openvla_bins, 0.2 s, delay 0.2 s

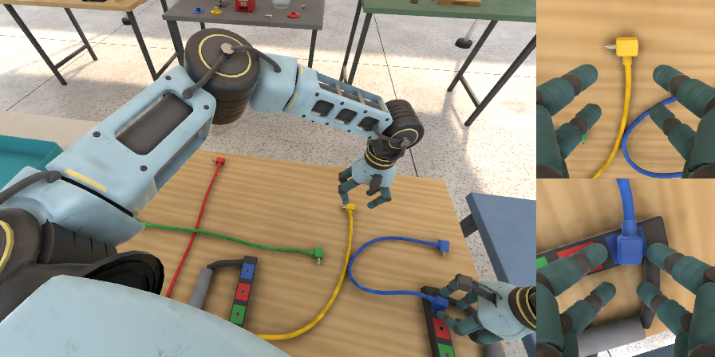R 371 262 484, -16 48 87, 46 -74 49, 29, tips 19 -21 130, 19 24 130, -19 17 131, -19 -17 131. L 223 43 593, 0 61 79, 98 15 -12, 41, tips 19 28 131, 19 -29 131, -19 -29 131, -19 29 131. Base. Camera 589, 0 -62 -79

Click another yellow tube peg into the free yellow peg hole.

129 125 123 128 128 128 58 128 128 128 128 128 128 128 128 128 128 128 128 128 133 134 128 128 128 95 128 128 128 128 128 128 128 128 128 128 128 128 128 128 128
